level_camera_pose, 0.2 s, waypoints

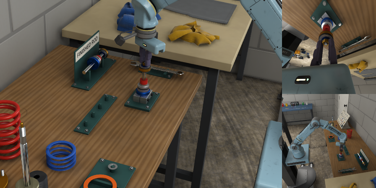R 49 704 1392, 0 100 0, -65 0 76, 16. Camera 860, 3 51 86, 100 -6 0
R512676598500600500435500576016

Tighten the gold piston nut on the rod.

R513676599500600500480500598000
